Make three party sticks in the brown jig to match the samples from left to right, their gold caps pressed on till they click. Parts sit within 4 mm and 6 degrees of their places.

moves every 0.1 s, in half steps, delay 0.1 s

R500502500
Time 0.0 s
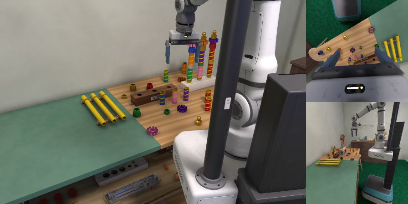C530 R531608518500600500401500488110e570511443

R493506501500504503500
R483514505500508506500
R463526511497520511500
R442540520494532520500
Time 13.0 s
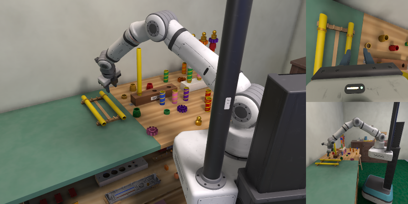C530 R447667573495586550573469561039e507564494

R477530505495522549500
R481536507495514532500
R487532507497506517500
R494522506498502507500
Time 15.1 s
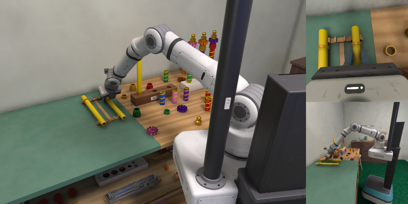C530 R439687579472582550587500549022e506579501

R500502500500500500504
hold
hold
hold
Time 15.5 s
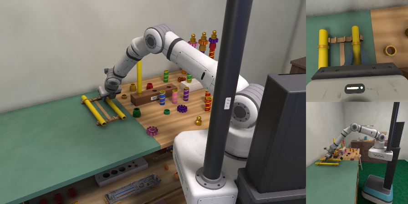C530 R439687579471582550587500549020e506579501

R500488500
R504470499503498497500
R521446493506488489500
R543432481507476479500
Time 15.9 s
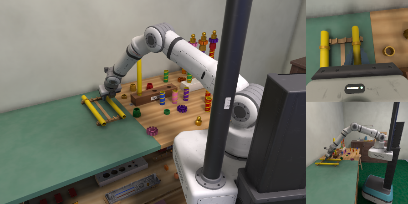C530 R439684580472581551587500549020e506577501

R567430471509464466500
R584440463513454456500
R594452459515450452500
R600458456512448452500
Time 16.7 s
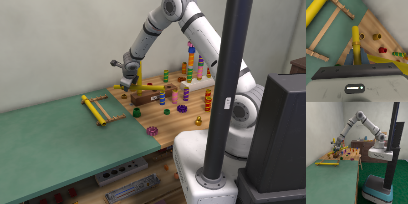C530 R471662566487584552531454583020e522545490

R626466489512450449500
R631466506511454448500
R632468531512456446500
R631472555515458444500
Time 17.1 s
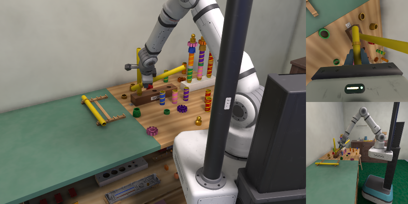C530 R499654564499583556478445581020e537532485

R617476578517460442500
R602482591517462442500
R580488592517462442500
R562494587514460442500
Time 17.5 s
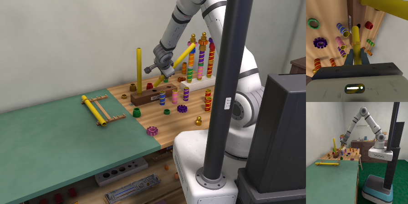C530 R520649577511575565441453565020e542533489

R545500576512458444500
R534508567509458444500
R522516554507460449500
R509522547505466456500
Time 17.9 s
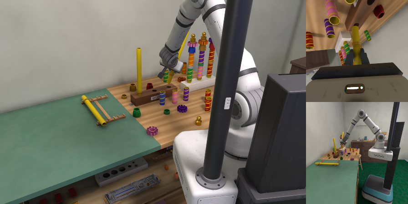C530 R531649592519563575411479540020e544538498

R499528534503478472500
R494528523503488486500
R493520510
R497508503501498499500
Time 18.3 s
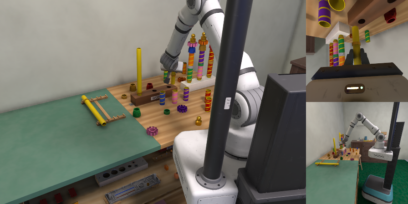C530 R531653600519557580403499524020e543545504

R499502499
hold
hold
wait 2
R490508507
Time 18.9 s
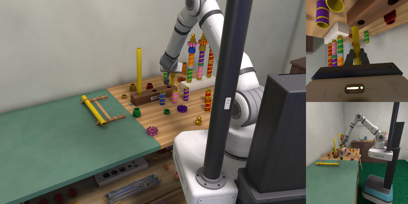C530 R531654600518557580403499523020e542546505

R483516514
R476522518
R478520518
R486518511
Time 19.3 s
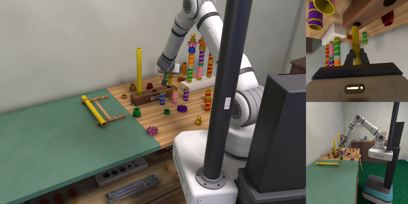C530 R527657603519557580403500523020e540549506

R496516504499500501500
R500516500
R501516499
R500512500
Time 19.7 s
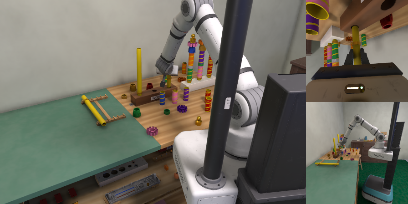C530 R526660604518558580403499523020e539552508

hold
hold
hold
R501532499
R501558499
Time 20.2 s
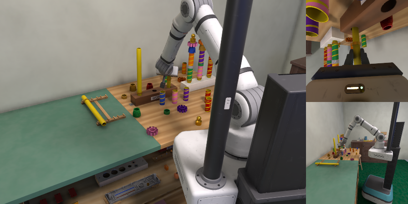C530 R526661604518558580403499523020e539552509

R500556500
R499526501500500500519
hold
hold
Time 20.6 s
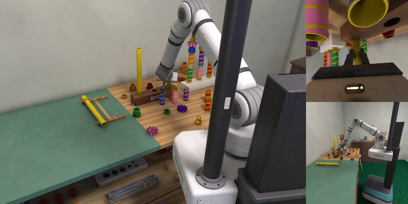C530 R526669604518557580403499523020e537558512

hold
hold
hold
hold
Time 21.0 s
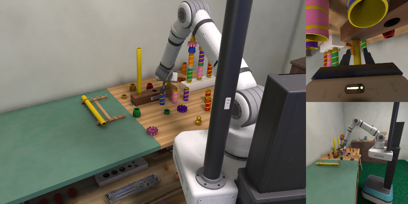C530 R526669604518557580403499523039e537558512

hold
hold
hold
R497498486
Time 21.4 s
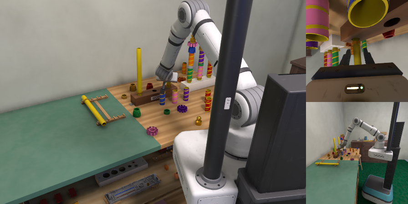C530 R526669604518557580403499523039e537558512

R496492473499498499500
R492484457492486500500
R492482452483472503507
R502486451472460502500
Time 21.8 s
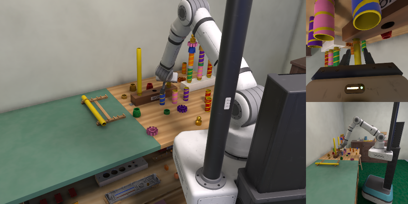C530 R525668600516559579402500519039e537555510

R514492454465452498500
R525494451459450495500
R535492447459452492500
R533490457469464491500
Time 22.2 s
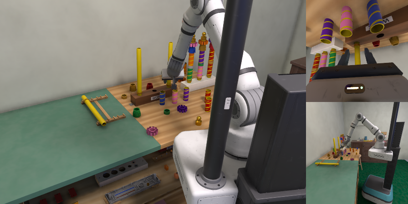C530 R527665590494576565401502488046e548543505

R525494471480478494500
R516496482486486497500
R520498483487488496500
R524496485487490493500
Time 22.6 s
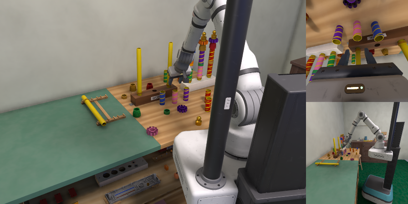C530 R532663583487586549405503469046e555538502

R523496483489490491500
R520496483489490491500
R536492474482484487500
R566482459471474478500
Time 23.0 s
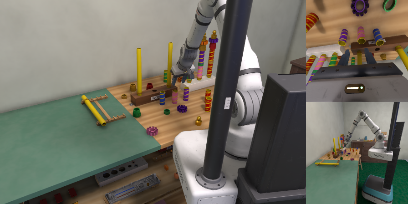C530 R537662579488590541408505462046e557536500

R586480448462468467500
R589490448458468460500
R576502455458468457500
R563510461458468457500
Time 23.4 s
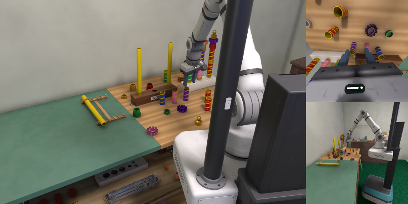C530 R551658570501598518419511442046e562533498

R550512465458468457500
R540514470458470457500
R534514475458470457500
R531512478458472457500
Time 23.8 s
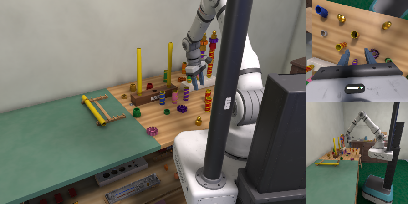C530 R563660563529595492438513423046e559539504

R530514482460474458500
R526516486464478463500
R521522490474484470500
R517524492485490481500
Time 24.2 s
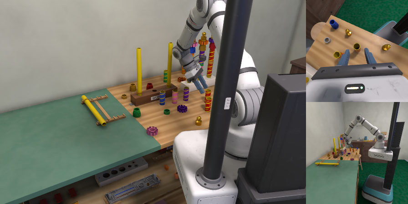C530 R569663559557578475455504411046e552550512

R511522492492494491500
hold
R501506499
hold
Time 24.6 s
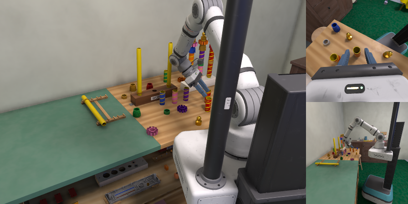C530 R571666558565571472460500408046e550555515

hold
hold
R509522497
R517542495
R521554493
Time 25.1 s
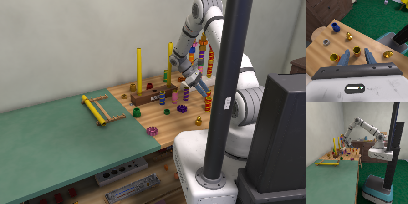C530 R572667558565571473460501408046e550556516

R519548493
R513538493
R510528496501500499477
R506518497
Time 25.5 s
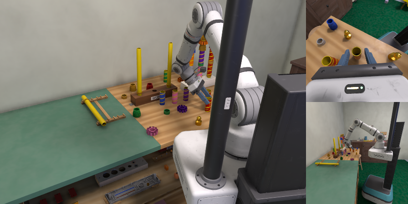C530 R575677556565571472460500408046e551561519

R504508499500500500500
R501502499
hold
hold
